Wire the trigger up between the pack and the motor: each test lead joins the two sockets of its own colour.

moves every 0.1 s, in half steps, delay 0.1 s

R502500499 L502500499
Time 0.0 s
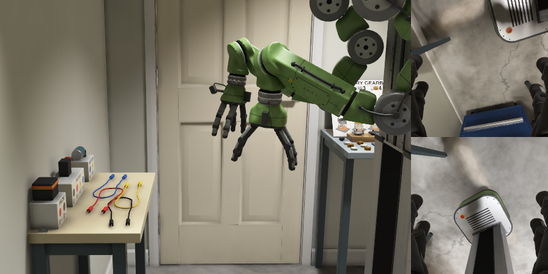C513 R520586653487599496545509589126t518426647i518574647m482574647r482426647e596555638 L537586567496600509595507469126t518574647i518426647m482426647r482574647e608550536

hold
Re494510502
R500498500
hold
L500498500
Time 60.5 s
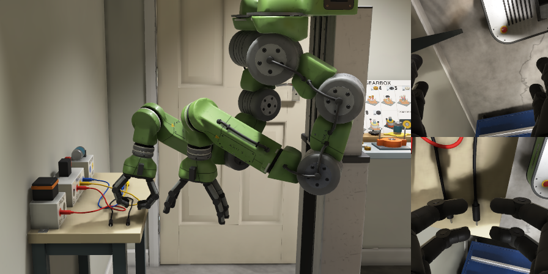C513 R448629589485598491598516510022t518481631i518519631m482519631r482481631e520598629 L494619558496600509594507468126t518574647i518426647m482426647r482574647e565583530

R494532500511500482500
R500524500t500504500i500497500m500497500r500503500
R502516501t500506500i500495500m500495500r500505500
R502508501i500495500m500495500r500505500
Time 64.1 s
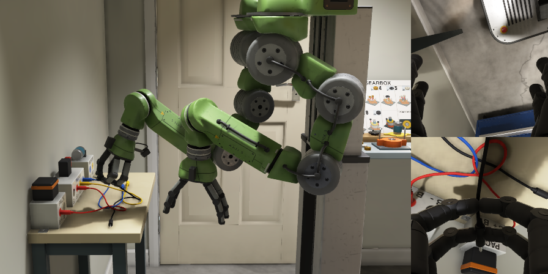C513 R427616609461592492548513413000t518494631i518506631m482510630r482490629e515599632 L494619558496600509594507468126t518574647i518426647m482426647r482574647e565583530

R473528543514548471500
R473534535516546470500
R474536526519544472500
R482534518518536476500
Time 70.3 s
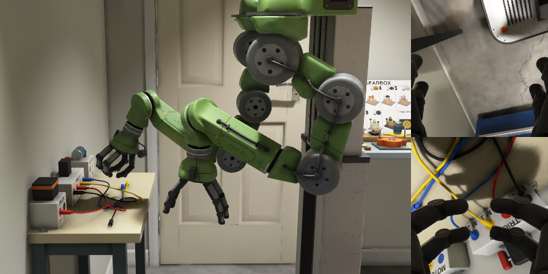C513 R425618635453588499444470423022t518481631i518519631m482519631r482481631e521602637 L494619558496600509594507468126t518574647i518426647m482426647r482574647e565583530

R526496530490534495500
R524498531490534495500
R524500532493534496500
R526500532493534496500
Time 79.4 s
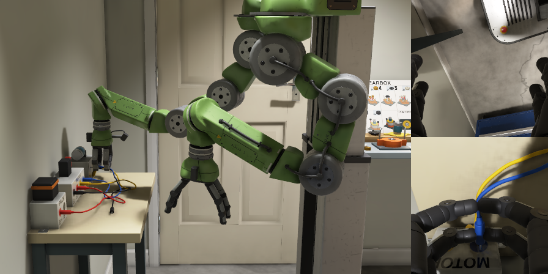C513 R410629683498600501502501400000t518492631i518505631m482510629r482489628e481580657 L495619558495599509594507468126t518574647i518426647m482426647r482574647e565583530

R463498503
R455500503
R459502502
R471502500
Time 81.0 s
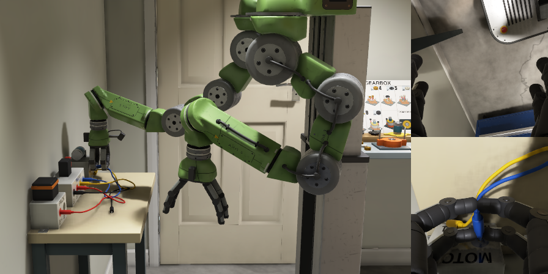C513 R408629684500600500502500400000t519492631i518505631m482510630r482489630e480578658 L493619559496600509594507468126t518574647i518426647m482426647r482574647e565583530

hold
hold
hold
hold
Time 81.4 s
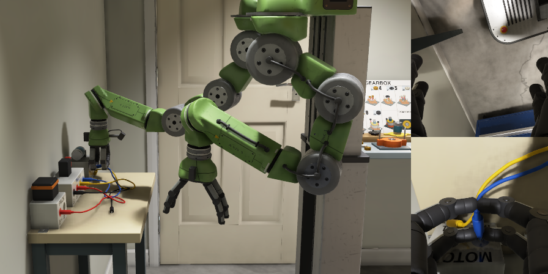C513 R408628684500600500502500400000t519492631i518505631m482510630r482489630e480578658 L494619559496600509594507468126t518574647i518426647m482426647r482574647e565583530

R506498498
R510498499
R508500500500504500500
R503500497500508500500r500533471
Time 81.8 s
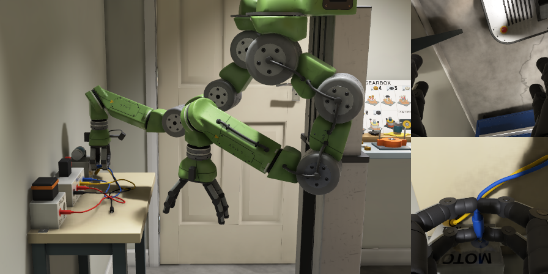C513 R409628684500600500502500400000t519492631i518504631m482510630r482489630e480579657 L494619559496600509594507468126t518574647i518426647m482426647r482574647e565583530

R497500497500506500500
R489498497
R485498498
R485498498
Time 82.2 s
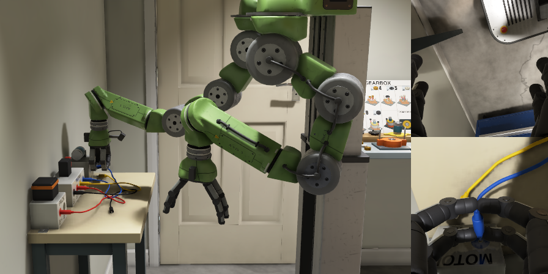C513 R408629683500600500498500400000t519492631i518504631m482510630r482490630e480578658 L494619559496600509594507468126t518574647i518426647m482426647r482574647e565583530

R489496499
hold
hold
hold
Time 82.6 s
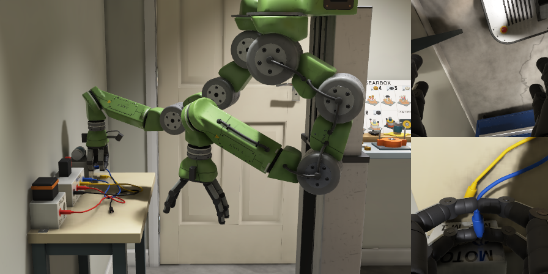C513 R407629684500600500498500400000t519492631i518505631m482510630r482490630e478577658 L494619559496600509594507468126t518574647i518426647m482426647r482574647e565583530

hold
R498494499500500500500t499522481i500469470m500469473r500531473
R502496499t499513489i500480483m500479485r500521485
Rt499499497i500500496m500497497r500504497
Rt499491500i500512499m500506500r500494500
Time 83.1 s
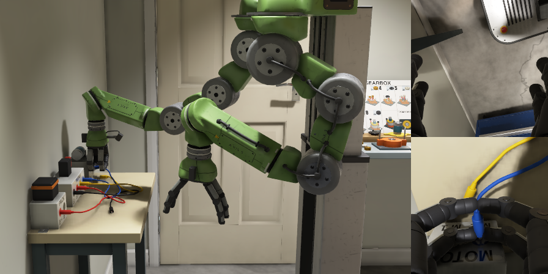C513 R407629684501600500498500400000t519492631i518504631m482510630r482489630e478577658 L494619559496600509594507468126t518574647i518426647m482426647r482574647e565583530

Rt499490501i500514501m500507501r500494501
R502500499t500492501i500513502m500507501r500494501
R510500499t500498500i500505501m500503501r500497501
R516498499t500506500i500497500m500497500r500503500
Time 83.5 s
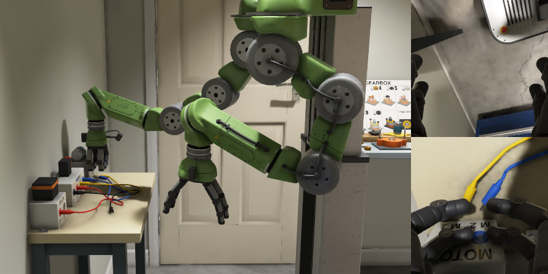C513 R407629683500600500498500400018t518483631i518517630m482516631r482484631e478577658 L494619559496600509594507468126t518574647i518426647m482426647r482574647e565583530

Rt500508500m500495500r500505500
R506498498i500495500m500495500r500505500
Rt500504500i500495500m500495500r500505500
R502498499t500503500i500495500m500495500r500505500
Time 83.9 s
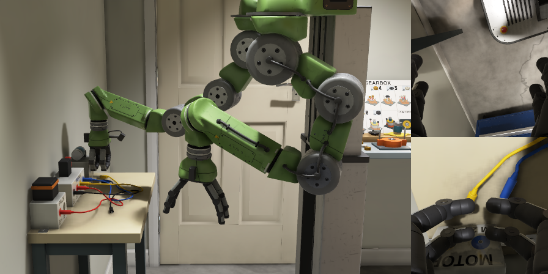C513 R409629684500600500498500400009t518489631i518514631m482513631r482487631e480579658 L494619559496600509594507468126t518574647i518426647m482426647r482574647e565583530

Rt500503500i500495500m500495500r500505500
Rt500503500i500495500m500495500r500505500
Rt500504500i500495500m500495500r500505500
Rt500502498i500496498m500496497r500504497
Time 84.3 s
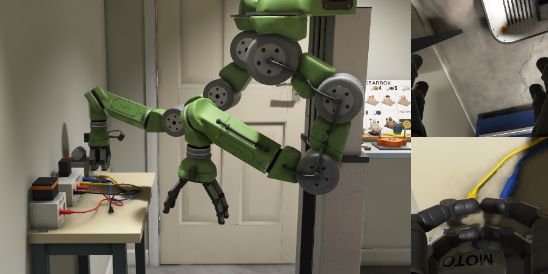C513 R409629684501600500498500400001t518492631i518509631m482508631r482492631e480579658 L494619559496600509594507468126t518574647i518426647m482426647r482574647e565583530

Rt500509493i500485490m500484489r500516489
Rt500507495i500489493m500488493r500512493
Rt500502499i500496498m500495498r500505498
Rt500501499i500499499m500497498r500503498
Rt500501499m500497498r500503498
Rt500501499
R504496499501500502500i500498499m500497498r500503498
R508490498504508513500t500497500i500502500m500501499r500499499
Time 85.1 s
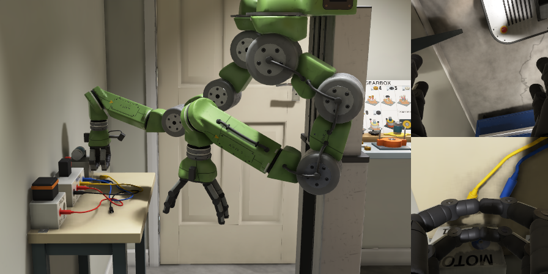C513 R409629684501600500498500400000t518494630i518507630m482506631r482494631e480579658 L494619559496600509594507468126t518574647i518426647m482426647r482574647e565583530

R514482498507520525500t500491501i500509501m500509500r500491500
R522474496511528536500t500487501i500513501m500514500r500487500
R526470496511532543500t500490500r500488500
R526470496507534544500i500506500m500507500r500493500
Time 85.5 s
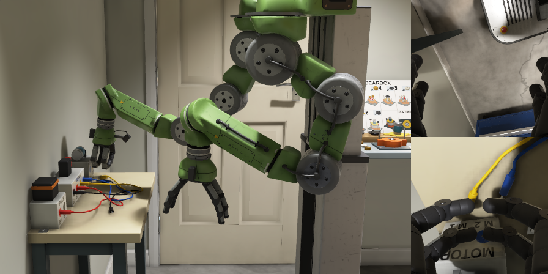C513 R411626684484599506485504401013t518485631i518514631m482513630r482487630e490587654 L494619559496600509594507468126t518574647i518426647m482426647r482574647e565583530

R522472498504534541500m500502500
R520484503501526533500
R515494508502518527500
R509498508500510515500t500501500i500499500m500499500r500501500
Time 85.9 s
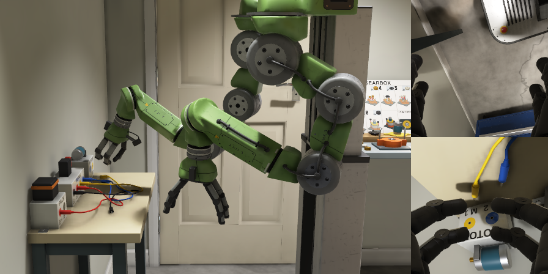C513 R415620684459590516462499407024t518480630i518520631m482520630r482480630e505596649 L494619559496600509594507468126t518574647i518426647m482426647r482574647e565583530

hold
hold
hold
R500510500492498488500
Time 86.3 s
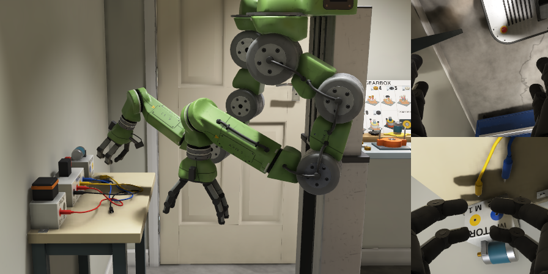C513 R415620685454587518458497409022t518481630i518519631m482519630r482481630e509598648 L494619559496600509594507468126t518574647i518426647m482426647r482574647e565583530

R498520501483494472500
R496524501476492461500
R494528502473492458500
R494530502472492456500
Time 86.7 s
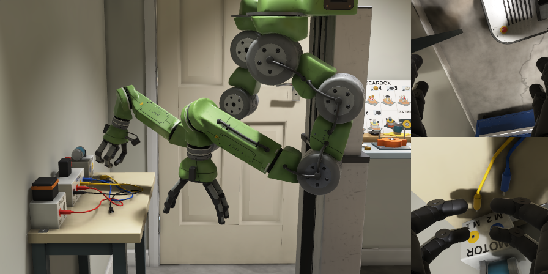C513 R415625685473596504461493408022t518481630i518519631m482519630r482481630e500593652 L494619559496600509594507468126t518574647i518426647m482426647r482574647e565583530

R496530501472492456500
R496526501475492459500
R498524501479492464500
R502522499487496479500
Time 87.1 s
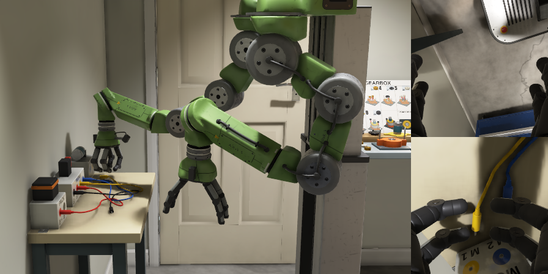C513 R414631685501599486464488408022t518481630i518519631m482519630r482481630e483580661 L494619559496600509594507468126t518574647i518426647m482426647r482574647e565583530

R504520499t500502500i500497500m500497500r500502500
R503516497t500504500i500495500m500495500r500505500
R504508499t500504500i500495500
Rt500504500i500495500m500495500r500505500
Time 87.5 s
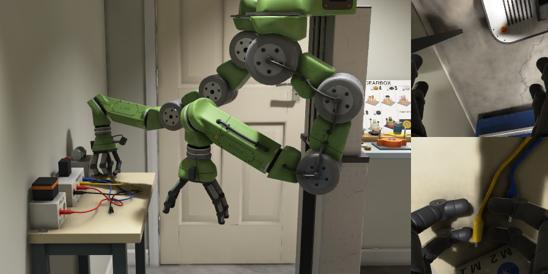C513 R415636684511597481464486408016t518484630i518516631m482516630r482484630e478575664 L494619559496600509594507468126t518574647i518426647m482426647r482574647e565583530

R502500499t500503500i500495500m500495500r500505500
Rt500503500i500495500m500495500r500505500
Rt500503500i500495500m500495500r500505500
Rt500504500i500495500m500500499r500499500
